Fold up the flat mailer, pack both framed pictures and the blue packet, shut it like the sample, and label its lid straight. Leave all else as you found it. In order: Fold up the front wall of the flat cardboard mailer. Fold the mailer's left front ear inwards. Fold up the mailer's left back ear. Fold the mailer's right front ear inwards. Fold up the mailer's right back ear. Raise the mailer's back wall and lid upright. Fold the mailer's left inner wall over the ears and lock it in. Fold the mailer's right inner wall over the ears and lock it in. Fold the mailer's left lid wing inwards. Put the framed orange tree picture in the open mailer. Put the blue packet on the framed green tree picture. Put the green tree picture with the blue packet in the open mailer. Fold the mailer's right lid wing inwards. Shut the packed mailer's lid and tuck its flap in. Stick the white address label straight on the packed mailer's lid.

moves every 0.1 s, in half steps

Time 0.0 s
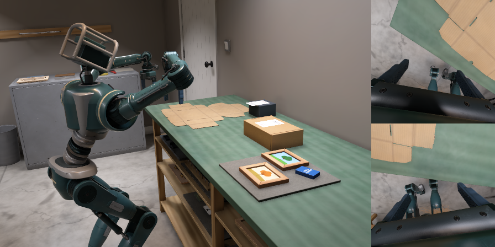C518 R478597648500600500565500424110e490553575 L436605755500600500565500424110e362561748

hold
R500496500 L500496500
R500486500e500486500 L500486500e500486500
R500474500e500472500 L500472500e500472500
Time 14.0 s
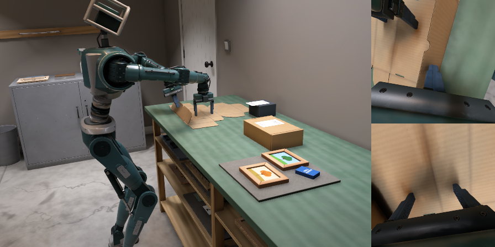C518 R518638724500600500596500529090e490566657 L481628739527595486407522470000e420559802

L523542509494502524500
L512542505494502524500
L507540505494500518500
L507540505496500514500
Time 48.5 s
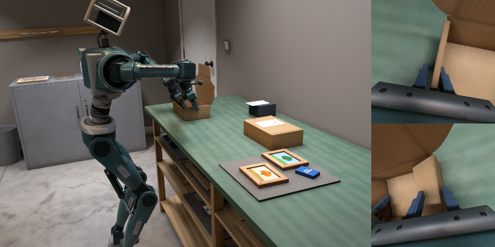C518 R506622707534589531531520407042e497554617 L491635762543587526530514406024e424557799

hold
hold
R507520499488502492496
R510534497476504481484e504500554
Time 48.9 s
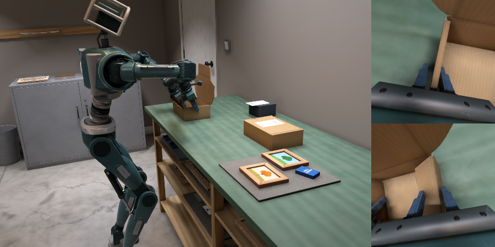C518 R507623706536589528531517406039e497555619 L491635762543586526530514406024e424557799

R509540495476506478500e503506556
R508542491483506483490e501510541
R510546478485504492497
R513544465485504497500
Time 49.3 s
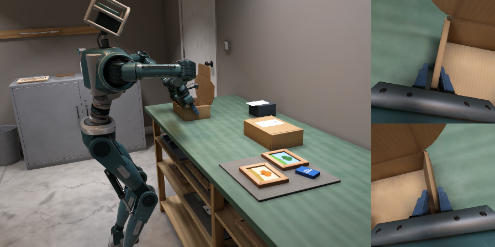C518 R508630704549586513529498404026e497555628 L491635762543587526530513406024e424557799

R514540467485504497500
R509538479485506497500
R506538489483506499500
R505536490483504499500
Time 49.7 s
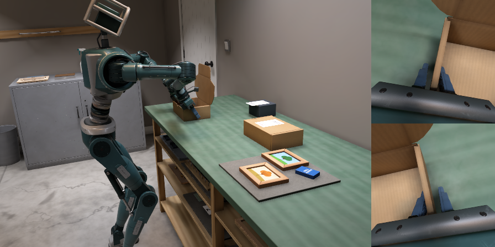C518 R509635701551586505526489404025e497558631 L492635762543586526530514406024e424557799

R506540492487504498500
R506542492
R506542492
hold
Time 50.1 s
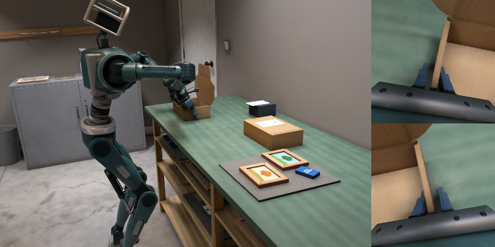C518 R509635701551586503526488404025e497558632 L492635762543586526530514406024e424557799

R506540492
hold
L500520503e506506495
R506532498 L498488501e503490497
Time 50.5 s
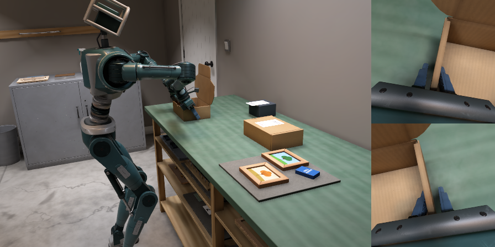C518 R509636701550587503526488404025e497558632 L492635762543586526530514406025e424557799

R504528502e497516518 L497448497e494470505
R504526505e497514524 L499414498500498497500e485456510
R505526503495504494500 L497404500494500502500e475448517
L498410507481502508500
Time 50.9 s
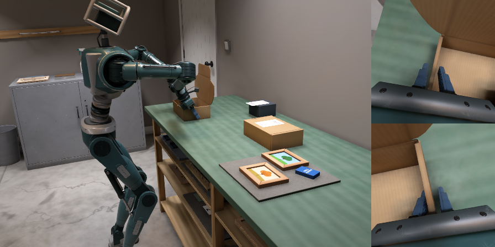C518 R508636702549587502527487404024e497558633 L490617761542588524530511405024e421549801

L503418519471504515476
L508444549466506516500
L515470579466506516500
L524488593465504517500
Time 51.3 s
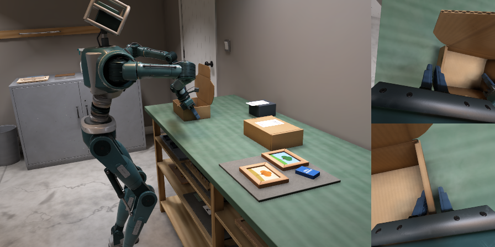C518 R509636702550587502527487404024e497558633 L491606773532595499527490404002e410544807

L535494586465504517500
L553498565466506516500
L571502539471506515500
L580504526478504511500
